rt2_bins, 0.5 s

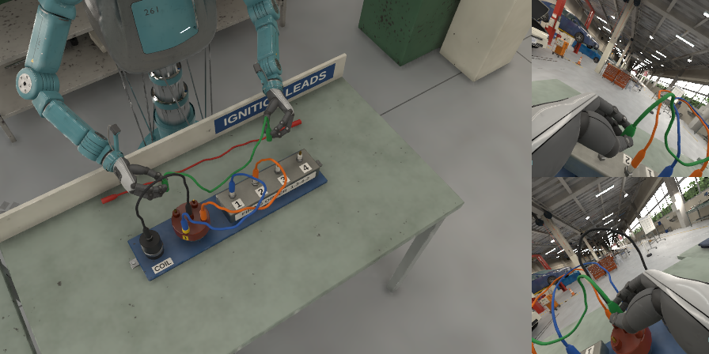R 578 -263 210, 49 82 -29, 87 -50 4, 11, tips 13 36 124, 22 63 124, 4 62 125. L 582 90 204, 48 -83 -29, -87 -50 -2, 10, tips 16 -34 124, 25 -58 126, 4 -59 125. Base. Camera 1339 -440 1390, -45 30 -84, 54 84 2

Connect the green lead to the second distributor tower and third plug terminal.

0 156 128 99 129 128 128 255 128 128 128 128 128 128 128 128 128 167 128 97 128 127 128 255 128 128 128 128 128 128 128 128 128 128 128 128
